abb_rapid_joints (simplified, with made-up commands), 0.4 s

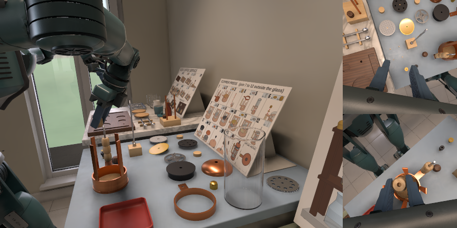R joints 94 28 -100 105 -57 74 -81, 329 -24 203, -45 25 -86, 49 87 0, 23. L joints 127 86 -107 134 -83 79 20, 367 284 310, 37 -21 -91, -50 -87 0, 38. Torso joints 434. Base. Camera 367 -678 367, 26 93 -24, 96 -29 -6
T_ROB_R: MoveAbsJ [94.4,28.5,-100.3,105.1,-57.4,74.4,-81.2], v10, fine, tool0;
T_ROB_R: g_MoveTo 23.2;
T_ROB_L: MoveAbsJ [126.5,85.8,-106.7,134.1,-82.6,78.9,19.9], v10, fine, tool0;
T_ROB_L: g_MoveTo 38.1;
Set_torso [434.1];
Set_base [0.0,0.0,0.0];

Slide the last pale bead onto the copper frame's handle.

T_ROB_R: MoveAbsJ [92.0,15.4,-99.0,90.7,-57.3,74.9,-81.9], v200, fine, tool0;
T_ROB_R: g_MoveTo 17.4;
T_ROB_L: MoveAbsJ [126.7,85.7,-106.6,134.1,-82.4,79.0,19.9], v10, fine, tool0;
Set_base [0.1,0.1,0.0];
